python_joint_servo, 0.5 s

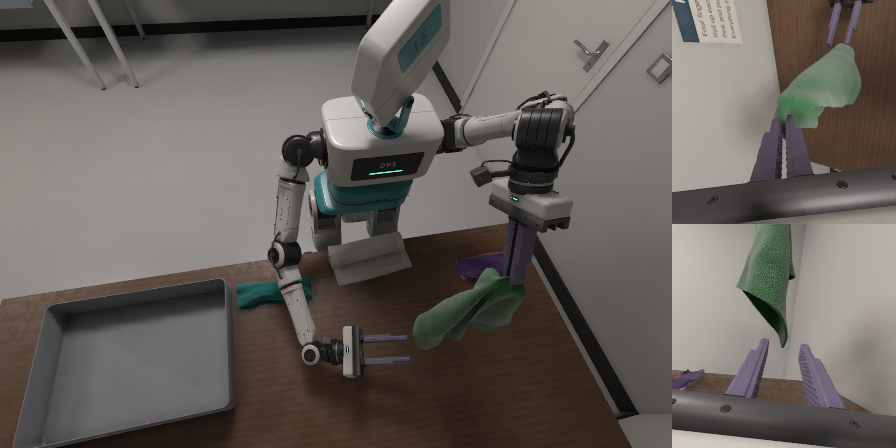R joints 44 17 -38 43 154 -74 -111, 602 -36 970, 19 92 35, 98 -20 0, 42. L joints 142 13 -99 60 106 -93 -43, 563 91 1343, 59 1 -81, -81 -1 -59, 6. Torso joints 346. Base. Camera 718 -305 1888, -49 15 -86, 19 98 6
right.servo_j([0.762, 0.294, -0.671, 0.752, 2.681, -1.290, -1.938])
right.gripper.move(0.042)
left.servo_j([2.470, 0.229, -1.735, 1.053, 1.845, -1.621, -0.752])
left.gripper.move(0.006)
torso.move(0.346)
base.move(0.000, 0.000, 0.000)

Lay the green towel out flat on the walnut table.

right.servo_j([0.764, 0.298, -0.673, 0.754, 2.675, -1.287, -1.934])
right.gripper.move(0.039)
left.servo_j([2.471, 0.229, -1.734, 1.053, 1.844, -1.620, -0.753])
left.gripper.move(0.004)
